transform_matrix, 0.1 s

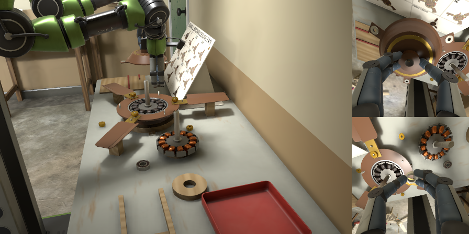R 458 -88 194, 0 -1 -100, -24 -97 1, 14, tips 0 -15 144, 12 15 146, -12 17 146. L 471 250 217, -1 4 -100, 20 -98 -4, 33, tips 0 26 145, 12 -24 147, -12 -25 146. Base. Camera 312 -995 526, 19 87 -45, 97 -23 -4
right matrix: 0.970 -0.242 -0.004 0.458 -0.242 -0.970 -0.013 -0.088 -0.001 0.013 -1.000 0.194; gripper: 0.014; thumb: 0.000 -0.015 0.144; index: 0.012 0.015 0.146; middle: -0.012 0.017 0.146
left matrix: 0.980 0.197 -0.006 0.471 0.197 -0.980 0.039 0.250 0.002 -0.039 -0.999 0.217; gripper: 0.033; thumb: 0.000 0.026 0.145; index: 0.012 -0.024 0.147; middle: -0.012 -0.025 0.146
base: 0.000 0.000 0.000

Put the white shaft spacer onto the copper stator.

right matrix: 0.970 -0.242 -0.004 0.475 -0.242 -0.970 -0.020 -0.156 0.001 0.021 -1.000 0.189; gripper: 0.000; thumb: 0.000 0.003 0.135; index: 0.012 0.000 0.140; middle: -0.012 0.000 0.140
left matrix: 0.980 0.197 -0.006 0.471 0.197 -0.980 0.039 0.251 0.002 -0.039 -0.999 0.218; gripper: 0.018; thumb: 0.000 -0.003 0.134; index: 0.012 0.002 0.137; middle: -0.012 0.001 0.135
